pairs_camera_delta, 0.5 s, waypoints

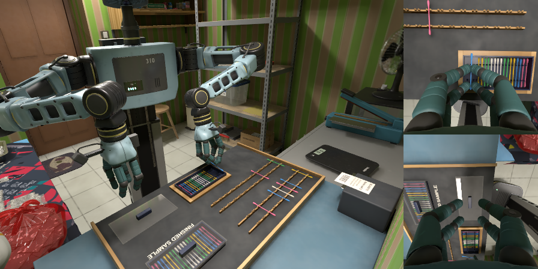R -191 126 564, 4 90 43, -68 -29 67, 26, tips 19 -21 131, 19 21 131, -19 21 131, -19 -21 131. L 40 89 786, 26 95 20, -72 33 -61, 0, tips 19 6 131, 19 -7 131, -19 -8 131, -19 8 131. Base. Camera 492, -4 -90 -43

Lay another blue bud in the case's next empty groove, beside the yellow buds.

R: position x=+0 y=+0 z=+0 grip=+1 thumb thumb_x=+0 thumb_y=+0 thumb_z=+0 index index_x=+0 index_y=+0 index_z=+0 middle middle_x=+0 middle_y=+0 middle_z=+0 ring ring_x=+0 ring_y=+0 ring_z=+0 | L: position x=-15 y=+10 z=+3 rotation rx=+0.8 ry=-0.4 rz=+0.8 thumb thumb_x=+0 thumb_y=-2 thumb_z=-1 index index_x=+0 index_y=+4 index_z=-1 middle middle_x=+0 middle_y=+5 middle_z=-2 ring ring_x=+0 ring_y=-5 ring_z=-2 | base forward=+0 left=+0 turn_left=+0.0
